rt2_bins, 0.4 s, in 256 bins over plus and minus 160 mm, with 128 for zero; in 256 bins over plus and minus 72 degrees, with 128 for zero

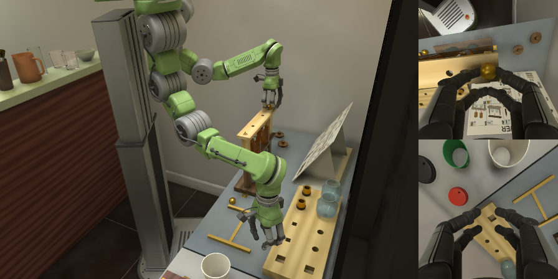R 369 -502 153, 0 0 -100, -48 88 0, 24, tips 19 -20 146, 18 20 147, -18 20 146, -18 -20 147. L 472 158 272, 6 -4 -100, 58 82 0, 21, tips 21 18 146, 18 -19 146, -18 -5 141, -18 5 141. Base. Camera 277 -1140 878, -7 86 -51, 100 4 -6

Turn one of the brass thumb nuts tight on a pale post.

0 128 128 128 128 128 128 207 128 128 128 128 128 128 128 128 128 128 128 128 128 128 128 128 128 128 207 130 157 143 128 89 153 128 102 145 128 154 145 128 128 128
